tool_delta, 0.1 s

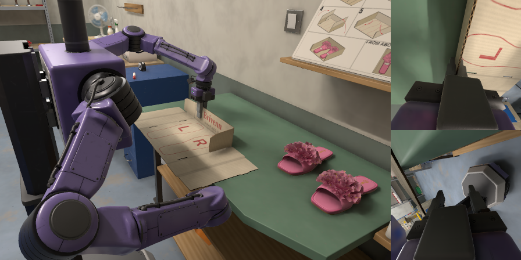R 1 586 651, -21 69 69, 33 72 -62, 60. L 32 476 1135, -6 100 -3, -88 -7 -47, 6. Base. Camera 1335, 1 44 90, 100 -2 0

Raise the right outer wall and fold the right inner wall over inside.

R500500503500500500500 L499499506500500500494 B500500500
